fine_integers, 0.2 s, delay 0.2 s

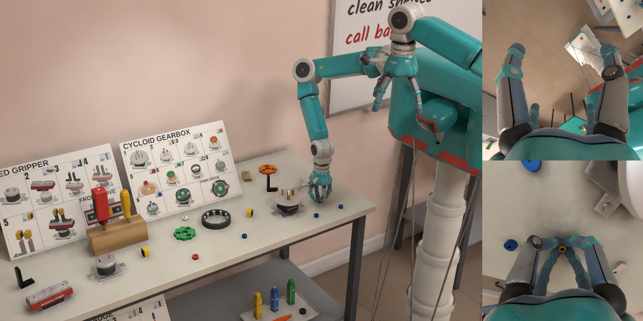R 223 -392 17, 0 0 -100, -31 -95 0, 8, tips 0 -11 122, 11 0 121, 0 10 121, -11 0 122. L 409 92 607, 0 0 -100, 0 -100 0, 126, tips 0 73 123, 73 0 123, 0 -73 123, -73 0 123. Base. Camera 1492 1047 1151, -48 -75 -45, -84 54 -1
22291,-39222,1683,31039,-4854,39,823,0,-1137,12185,1091,0,12147,0,1025,12140,-1073,0,12162,40893,9243,60718,-31412,6,23,12610,0,7273,12312,7279,0,12308,0,-7277,12310,-7280,0,12308,0,0,0

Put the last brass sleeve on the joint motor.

22289,-39186,1920,31040,-4852,37,0,0,1464,10257,-2421,0,9120,0,-2447,9177,2430,0,9128,40899,9247,60714,-31412,6,29,12610,0,7273,12311,7279,0,12308,0,-7278,12309,-7280,0,12308,6,0,0
